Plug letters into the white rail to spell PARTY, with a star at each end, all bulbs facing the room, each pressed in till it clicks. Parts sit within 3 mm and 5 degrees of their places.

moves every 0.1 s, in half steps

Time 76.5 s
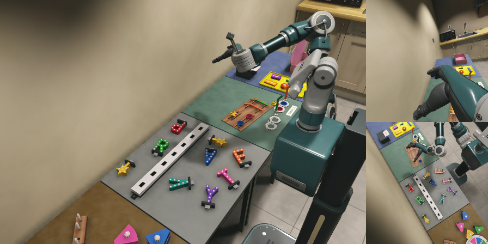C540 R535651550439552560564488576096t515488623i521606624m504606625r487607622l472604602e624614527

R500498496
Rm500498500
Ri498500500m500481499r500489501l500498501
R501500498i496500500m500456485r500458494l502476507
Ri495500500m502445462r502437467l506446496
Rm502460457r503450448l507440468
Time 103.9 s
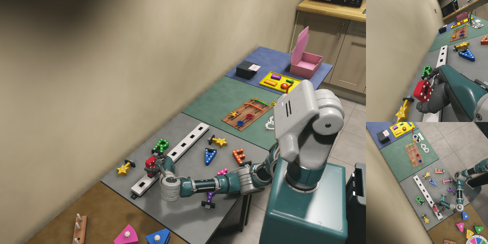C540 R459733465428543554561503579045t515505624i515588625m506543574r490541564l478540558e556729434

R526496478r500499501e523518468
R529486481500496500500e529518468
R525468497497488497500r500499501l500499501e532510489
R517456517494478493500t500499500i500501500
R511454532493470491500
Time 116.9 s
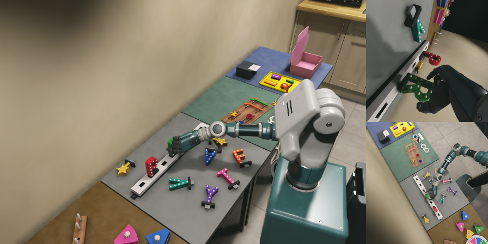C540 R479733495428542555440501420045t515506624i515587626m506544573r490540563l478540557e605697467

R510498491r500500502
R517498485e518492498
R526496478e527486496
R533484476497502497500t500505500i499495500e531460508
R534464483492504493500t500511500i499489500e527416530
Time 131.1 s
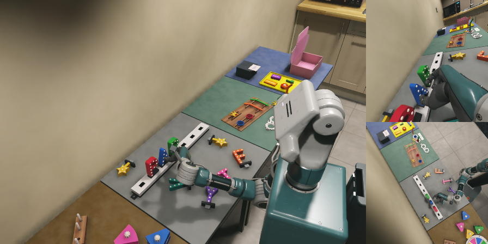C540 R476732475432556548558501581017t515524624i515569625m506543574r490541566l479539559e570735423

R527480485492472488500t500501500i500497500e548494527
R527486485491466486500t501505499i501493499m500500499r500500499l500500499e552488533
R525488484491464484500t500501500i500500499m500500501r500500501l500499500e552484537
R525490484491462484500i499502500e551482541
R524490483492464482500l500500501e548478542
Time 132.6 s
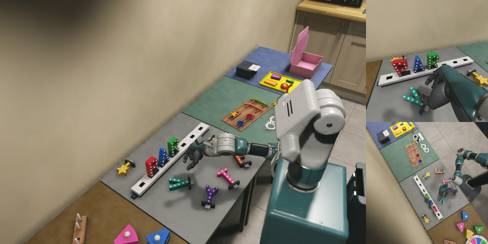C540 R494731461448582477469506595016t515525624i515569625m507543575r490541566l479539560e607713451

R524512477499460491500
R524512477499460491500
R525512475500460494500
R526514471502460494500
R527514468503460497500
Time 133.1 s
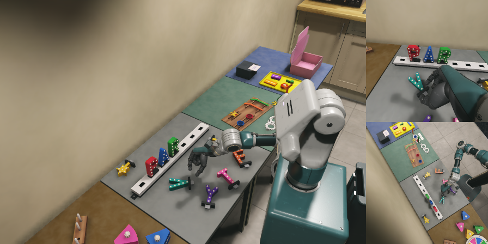C540 R502734454466585461436509576016t515525624i515569625m507543575r490541566l479539560e616699459

R529516464504460500500
R531516463503460503500
R535518460502458505500
R536518458502460507500
R535518460502462507500
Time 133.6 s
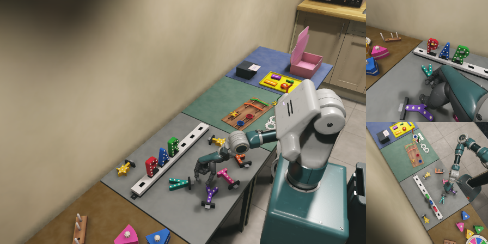C540 R511739444478585453413505549016t515525624i515569625m507543575r490541566l479539560e624686462

R531518463502466507500
R527516468502470505500
R522518472500474504500
R515520478499480504500e488470519
R509516487499488502500e492486510
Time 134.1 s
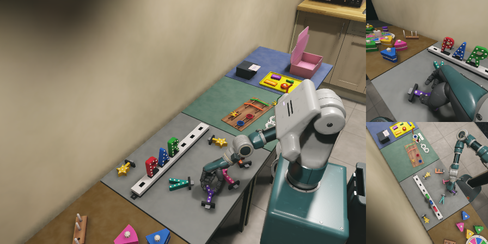C540 R517744438486585449404500528016t515525624i515569625m507543575r490541566l479539560e624675467

R504508491
hold
R500500496
hold
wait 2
R499512497
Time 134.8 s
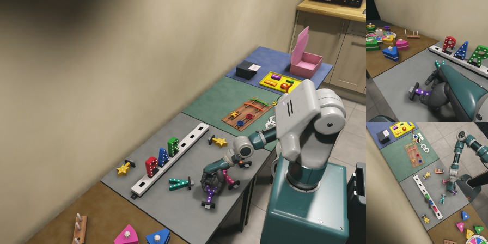C540 R517744437486585449404500527016t515525624i515569625m507543575r490541566l479539560e623675467

R501524498
R500530500
R498528499
R499526497
R499522497t500503500i500497500
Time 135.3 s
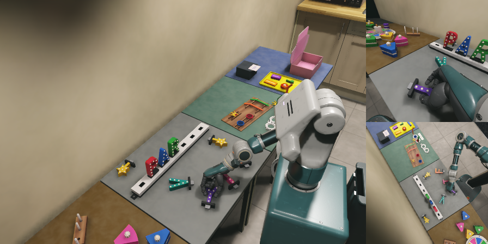C540 R517751438486585449404500527016t515525624i515569625m507543575r490541566l479539560e621677468

R499518497t500506500i500495500
R499514497i500495500
R501510498t500505500i501494500
Rt500504500i501494500
Rt500504500i501494500
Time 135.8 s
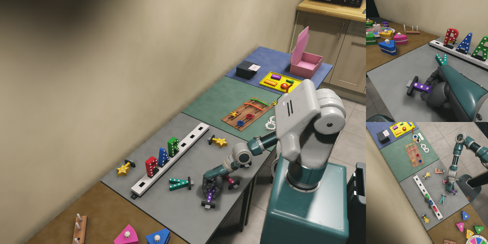C540 R517754438486585449404500527004t515532624i516560626m507543575r490541566l479539560e621679467

R500498496t500504500
Rt500501500i500498500
Rt501505498i501494498m500500499r500500499l500500499
Rt501509497i502490496m500500497r500500497l501500497
Rt501512496i502488495
Ri501489496m500500497r500500497l501501497
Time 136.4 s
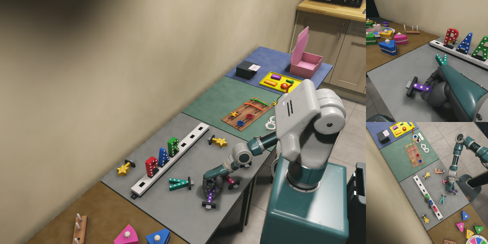C540 R517754438486585449404500527002t515533624i516558625m507543572r490541564l479539558e621679467

Rm500500497r500500497l501500497
Rm500500497r500500497l500500498
R499490504503498499500m500500497r500500497l500500498
R496474516510494497500
R490464532518488498500m500500497r500501497l500501498
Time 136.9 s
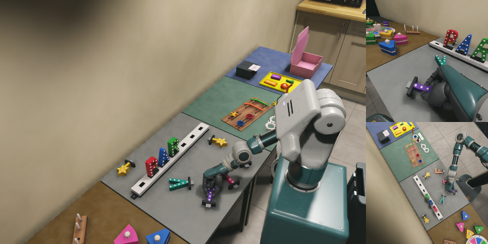C540 R517752439488586451403500525002t515534624i516558625m507543568r490540560l479540554e620677469

R486468546526482499500
R484474558530478499500m500500497r500501497l500501498e471452530
R484478563534476500500e483472517
R486478563533476502500m500501497r499501498l500501499e490484509
R486480563533476504500
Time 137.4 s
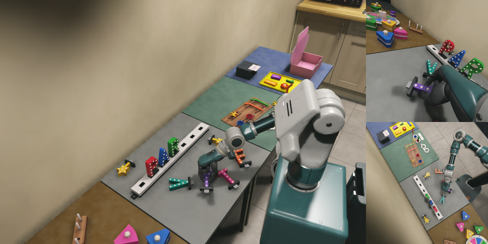C540 R514745455494596473400496506002t515534624i516558625m507544564r490542556l478541551e615667474

R488482564533476504500
R489482562534476507500e499508497
R490482560534476507500e504514495
R490482558534476507500
R490482558534476507500
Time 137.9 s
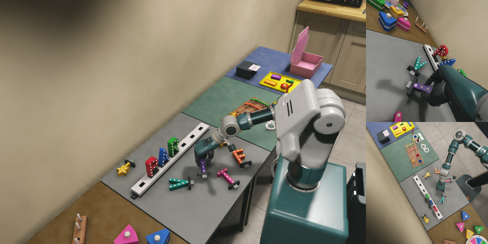C540 R511741472493600500402493483002t515534624i516558625m507545563r490542556l478542551e614667475

R490482560533476508500
R490484558532476510500
R490484558532476510500
R493486557532476512500
R493486557532476512500
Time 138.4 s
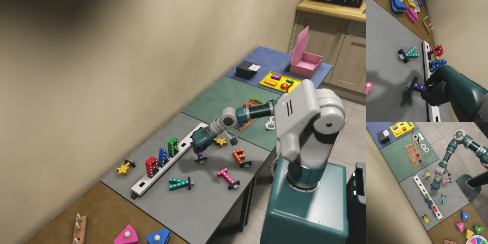C540 R507737489481595525408492461002t515534624i516558625m507545563r490542556l478542551e614667475

R496486556531476514500
R494486555531476514500e505520493
R496488554530478516500e504530491
R496490556532478517500
R498492555530478518500
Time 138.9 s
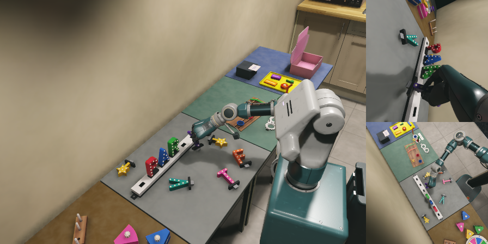C540 R505735503465584541418493443002t515534624i516558625m507545563r490542556l478542551e615674473

R496490554529476520500
R496490554528478522500
R495492552528478522500
R497496548524480520500
R497498542521482517500
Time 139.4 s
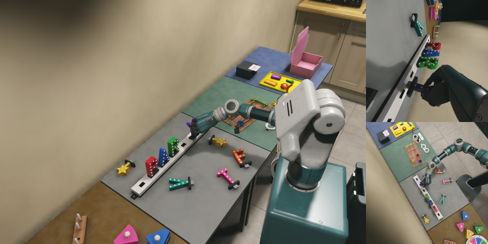C540 R503732518441563550433495426002t515534624i516558625m507545563r490542556l478542551e612692467

R498504533517488513500
R500510522511492511500e476526495
R500514511506496507500
R500508504503498503500
R500502500502498501500
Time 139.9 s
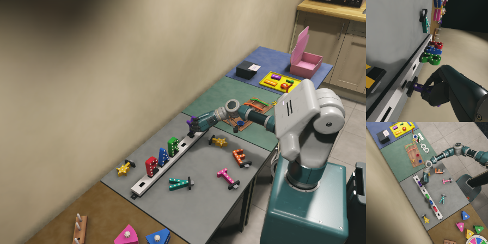C540 R502735524432554550439496421002t515534624i516558625m507545563r490542556l478542551e607698465

hold
hold
hold
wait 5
R503502499502500501500
R504506500
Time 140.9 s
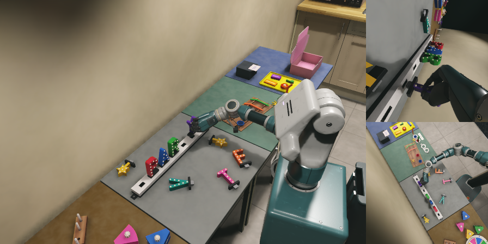C540 R502735524432553550439497421002t515534624i516558625m507545563r490542556l478542551e606698465

R504508500
R503508497
R501512496
R500516496
R499514497
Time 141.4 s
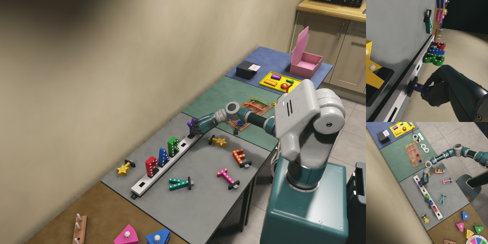C540 R503739524432553550439497421002t515534624i516558625m507545563r490542556l478542551e605700464

R501510498
hold
R501500496
hold
hold
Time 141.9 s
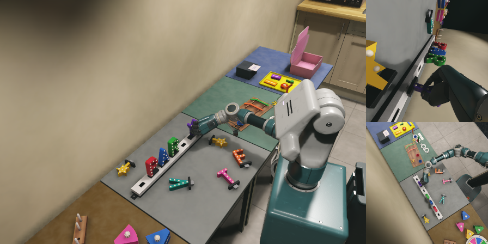C540 R503740524432553550439497421002t515534624i516558625m507545563r490542556l478542551e605701464

hold
Rt501506499i501494499
Rt501500500i500499500
Rt500499500i500501500
Rt500498499i500501499
Rt500498500i500502500
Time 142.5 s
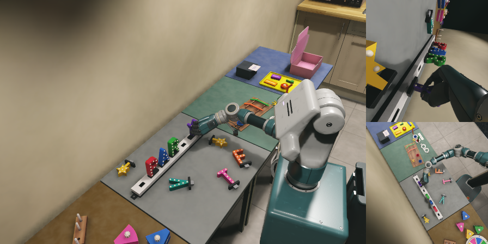C540 R503740524432553550439497421005t515532624i516560625m507545563r490542556l478542551e605701464

Rt500497500i500503500
Rt500495500i499507500m500500503r500500503l500499501
Rt500496500m500499504r500499504l501498505
Rm499499508r501497504l500499504
Rr500499505
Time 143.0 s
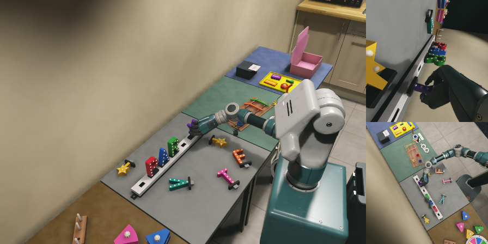C540 R503740524432553550439497421013t515527624i515567625m506543569r490540560l478540555e605701464

R503498497r500500504l500500502
Rt500499500m500500502r500501503
R505498493m500500502r500500502
R508498490m500500502r500500502l501500502
R517498485m500500502
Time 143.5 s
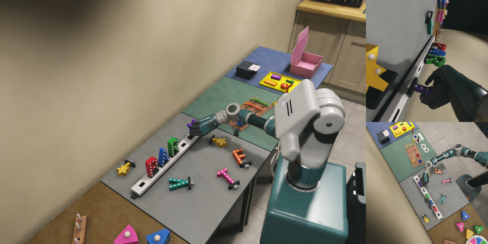C540 R504740524432553550439497421014t515526624i515568625m506543573r490540565l478540558e606701463

R526496478m500501502
R525488473500504500500l500499501
R515472473499512497500e541478494
R497460475498522495500t500494500i500506500e540456507
R481454476497530492500t500490500i500510500
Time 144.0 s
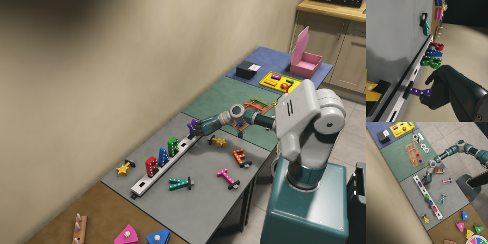C540 R507734518439556556431498428019t515523624i515571625m506544574r490541566l478539559e615697462

R477460476497532492500
R480470479498526495500
R485478483497520497500i500501500
R487482489497520497500e493424534
R485480483497518497500
